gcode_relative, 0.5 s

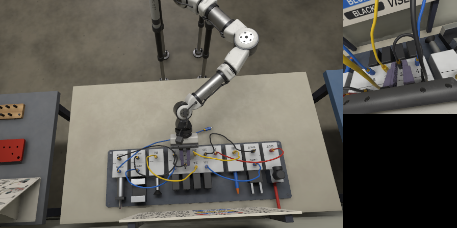R 950 -45 97, 82 0 -57, -1 -100 -1, 14. Base. Camera 1089 -66 1110, -33 -3 -94, 5 100 -4

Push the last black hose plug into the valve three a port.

G91 G1 X8.0 Y0.4 Z-9.4 A0.0 B0.0 C0.0 S0.0
